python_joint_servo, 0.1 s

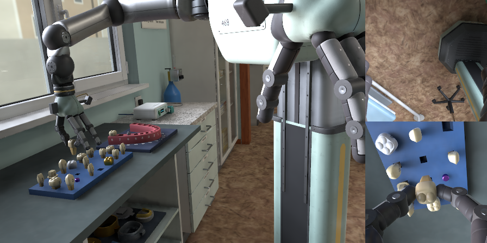R joints 93 51 -110 95 -72 0 7, 537 -327 131, 1 0 -100, -59 81 -1, 19, tips 0 -19 144, 23 87 141, 0 18 146, -23 86 142. L joints 2 129 -10 131 -58 25 -136, 354 435 312, 0 0 -100, 0 -100 0, 126, tips 0 76 145, 23 -74 147, 0 -74 147, -23 -74 147. Torso joints 789. Base. Camera 612 668 403, -41 -88 -24, -90 43 -7
right.servo_j([1.626, 0.892, -1.915, 1.649, -1.256, 0.000, 0.122])
right.gripper.move(0.019)
right.move_thumb(0.000, -0.019, 0.144)
right.move_index(0.023, 0.087, 0.141)
right.move_middle(0.000, 0.018, 0.146)
right.move_ring(-0.023, 0.086, 0.142)
left.servo_j([0.038, 2.251, -0.170, 2.281, -1.011, 0.429, -2.380])
left.gripper.move(0.126)
left.move_thumb(0.000, 0.076, 0.145)
left.move_index(0.023, -0.074, 0.147)
left.move_middle(0.000, -0.074, 0.147)
left.move_ring(-0.023, -0.074, 0.147)
torso.move(0.789)
base.move(0.000, 0.000, 0.000)

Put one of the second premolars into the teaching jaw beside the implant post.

right.servo_j([1.629, 1.067, -1.896, 1.796, -1.290, -0.036, 0.281])
right.gripper.move(0.004)
right.move_thumb(0.000, -0.012, 0.142)
right.move_index(0.023, 0.086, 0.142)
right.move_middle(0.000, 0.006, 0.142)
right.move_ring(-0.023, 0.084, 0.143)
left.servo_j([0.035, 2.251, -0.169, 2.280, -1.011, 0.428, -2.380])
